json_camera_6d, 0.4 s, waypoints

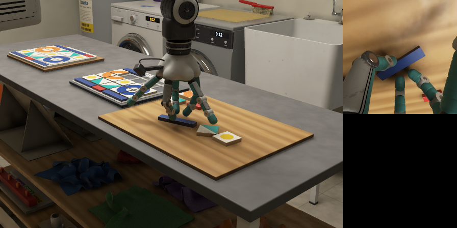R 15 -5 1129, -1 93 36, 50 -31 81, 29, tips 0 -22 147, 113 -36 129, 13 18 147, -13 18 147, -113 -37 129. Base. Camera 436, 1 -93 -36
{"arm": {"position": [0.015, -0.005, 1.129], "rotation": [-0.869, -0.190, 0.457, 0.495, -0.309, 0.812], "gripper": 0.029, "thumb": [0.000, -0.022, 0.147], "index": [0.113, -0.036, 0.129], "middle": [0.013, 0.018, 0.147], "ring": [-0.013, 0.018, 0.147], "little": [-0.113, -0.037, 0.129]}, "base": [0.000, 0.000, 0.000]}

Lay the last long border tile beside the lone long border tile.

{"arm": {"position": [0.015, 0.008, 1.134], "rotation": [-0.870, -0.187, 0.456, 0.492, -0.310, 0.813], "gripper": 0.019, "thumb": [0.000, -0.017, 0.147], "index": [0.112, -0.036, 0.129], "middle": [0.010, 0.014, 0.147], "ring": [-0.010, 0.014, 0.147], "little": [-0.113, -0.036, 0.129]}, "base": [0.000, 0.000, 0.000]}
